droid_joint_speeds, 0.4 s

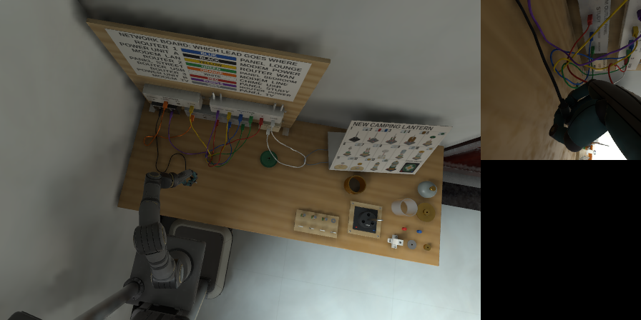R joints -11 27 14 117 113 -64 -91, 431 2 58, -29 -50 -81, 86 -51 1, 0, tips 15 35 90, 17 43 93, 4 28 63. Torso joints 504. Base. Camera 322 -216 1356, 19 2 -98, 18 -98 1

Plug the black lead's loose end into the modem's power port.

[0.00, 0.02, 0.00, 0.00, -0.01, 0.01, 0.02, 0.99, 0.000, 0.000, 0.000, 0.000, 0.000, 0.000, 0.000, 0.000, 0.000, 0.000, 0.000, 0.000, 0.000]
